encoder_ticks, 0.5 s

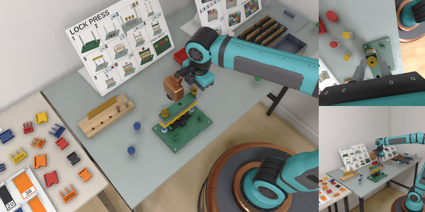R joints 5 -18 119 0 79 -70, 468 -38 153, 0 0 -100, -91 42 0, 36. Camera 304 525 949, 26 -47 -84, -88 -48 0
2107,1845,3403,2045,2942,1249,36

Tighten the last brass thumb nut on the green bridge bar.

2107,1845,3403,2047,2942,429,36
